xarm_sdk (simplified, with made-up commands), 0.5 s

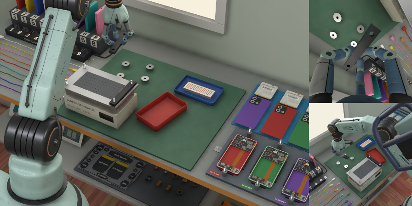R 558 148 161, 0 0 -100, -24 97 0, 26, tips 0 -24 146, 17 11 145, -18 9 145. Base. Camera -679 -787 1222, 63 40 -66, 52 -85 -2
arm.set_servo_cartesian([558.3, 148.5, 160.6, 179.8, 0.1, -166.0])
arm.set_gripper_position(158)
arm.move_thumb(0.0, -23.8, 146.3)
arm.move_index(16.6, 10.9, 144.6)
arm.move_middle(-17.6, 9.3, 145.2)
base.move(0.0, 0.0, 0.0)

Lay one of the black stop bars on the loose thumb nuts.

arm.set_servo_cartesian([569.3, 145.8, 70.9, 180.1, 0.1, -161.5])
arm.set_gripper_position(67)
arm.move_thumb(0.0, -17.4, 143.7)
arm.move_index(16.4, 7.8, 143.8)
arm.move_middle(-15.4, 3.9, 143.3)
base.move(-0.1, 0.0, 0.0)
